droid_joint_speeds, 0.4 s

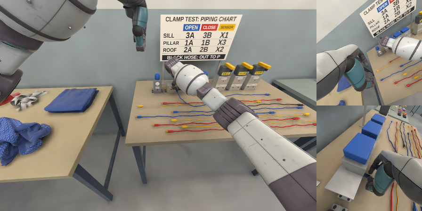R joints 97 17 -54 56 27 -102 119, 988 -215 45, 24 20 -95, -1 -98 -21, 2, tips 22 41 133, 27 72 137, 9 56 79. L joints 122 29 -55 113 67 -115 70, 656 22 428, 0 0 -100, -100 0 0, 13, tips 24 -34 133, 26 -81 135, 8 -55 93. Torso joints 418. Base. Head -4 40. Camera 228 -6 529, 76 -5 -64, -7 -100 0

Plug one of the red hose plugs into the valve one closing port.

[-0.13, 0.27, 0.00, 0.60, 0.06, 0.06, -0.30, 0.89, 0.002, -0.014, 0.000, -0.001, 0.017, -0.003, 0.000, -0.005, 0.029, 0.00, 0.00, 0.00, 0.00, 0.00, 0.00, 0.00, 0.89, 0.000, 0.000, 0.000, 0.000, 0.000, 0.000, 0.000, 0.000, 0.000, 0.000, -0.001, 0.000, 0.000, 0.00, 0.00]
